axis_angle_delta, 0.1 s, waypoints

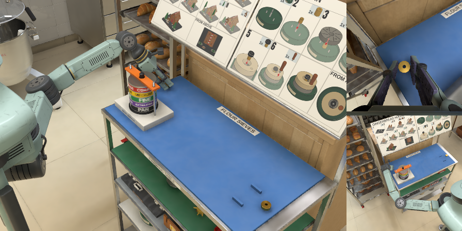R 919 68 38, 42 -45 -79, -73 -68 0, 29. Camera -110 -838 962, 59 50 -63, 65 -76 0

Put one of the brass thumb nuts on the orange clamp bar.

position: -3.1 3.7 5.5; rotation: 0.56 -0.56 0.61 0.7; gripper: 0.0
